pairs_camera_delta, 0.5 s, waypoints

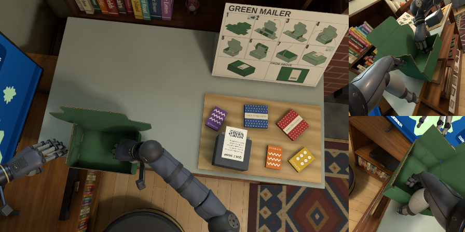R -164 155 1027, 6 23 97, -99 -13 9, 69, tips 15 5 124, 20 89 125, 4 89 125, -12 89 122, -27 90 109. L -416 152 935, 26 4 97, -76 63 17, 96, tips 15 10 124, 21 -104 125, 4 -105 125, -13 -105 122, -28 -104 103. Base. Camera 1214, 0 -24 -97

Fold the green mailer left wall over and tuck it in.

R: position x=+2 y=+4 z=+12 rotation rx=-1.1 ry=+1.9 rz=-0.5 grip=+4 thumb thumb_x=+0 thumb_y=+0 thumb_z=+0 index index_x=+2 index_y=+0 index_z=+1 middle middle_x=-2 middle_y=+8 middle_z=+2 ring ring_x=+0 ring_y=-1 ring_z=+0 little little_x=+0 little_y=+1 little_z=+0 | L: position x=+16 y=-17 z=+20 rotation rx=+0.7 ry=+6.2 rz=+15.4 grip=-38 thumb thumb_x=+0 thumb_y=-21 thumb_z=+1 index index_x=+0 index_y=+23 index_z=+1 middle middle_x=+0 middle_y=+23 middle_z=+0 ring ring_x=+0 ring_y=+22 ring_z=+0 little little_x=+1 little_y=+18 little_z=+7 | base forward=+0 left=+0 turn_left=+0.0
